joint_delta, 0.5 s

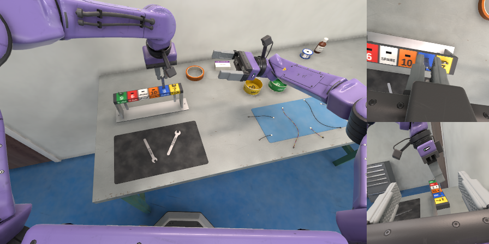R joints 92 35 62 59 60 -98 97, 601 -107 226, -13 98 16, 99 13 0, 94. L joints 135 5 36 81 -28 -66 77, 602 88 178, 25 7 -97, 24 -97 0, 15. Torso joints 697. Camera 121 1 600, 55 1 -83, 2 -100 0

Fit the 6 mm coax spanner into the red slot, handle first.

R501499499501499502499500 L597591491545541420460485
